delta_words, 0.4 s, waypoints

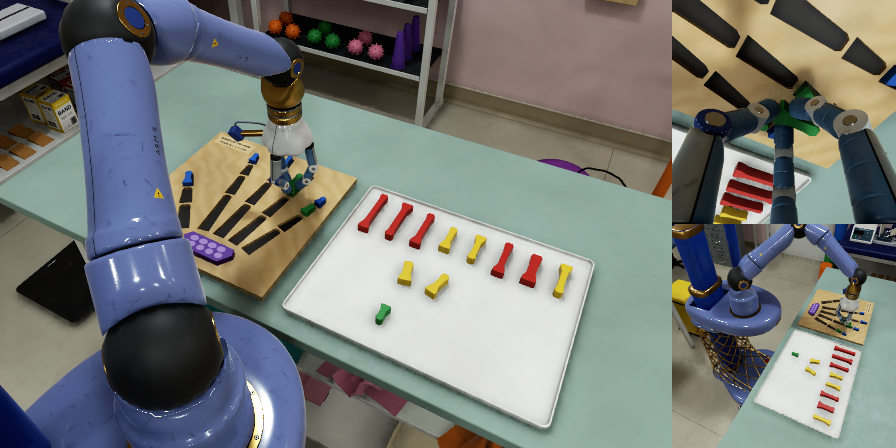R -90 679 793, 0 100 -1, 49 1 87, 12, tips 0 -13 147, 12 7 147, -13 7 147. Base. Camera 741, 0 71 71, 100 1 0

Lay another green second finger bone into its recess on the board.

R left 42 down 8 away 60 ccw 1 close 12t500503499i495497498m505497498 B500501500
